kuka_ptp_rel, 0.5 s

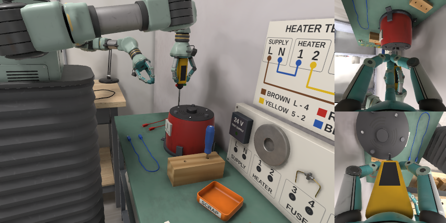R joints 101 6 -96 70 -115 110 54, 556 10 304, 0 -2 -100, -90 43 -1, 39, tips 0 -30 146, 25 14 146, -21 12 145. L joints 71 63 -75 118 -94 52 82, 476 153 268, 25 -73 -64, 71 59 -39, 0, tips 0 8 146, 6 -3 147, -7 -3 146. Torso joints 465. Base. Camera 149 -770 481, 39 85 -35, 92 -40 5

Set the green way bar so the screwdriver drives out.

R: PTP_REL {A1 -0.55, A2 -0.17, A3 -0.20, A4 -0.56, A5 -0.11, A6 -0.42, A7 -0.20}
R: GRIP(24.6)
R: SET_index({index_x -1.2, index_y 3.8, index_z 1.7})
R: SET_middle({middle_x 3.3, middle_y -0.9, middle_z -3.5})
L: PTP_REL {A1 -0.01, A2 -0.23, A3 -0.01, A4 -0.50, A5 0.23, A6 0.13, A7 -0.38}
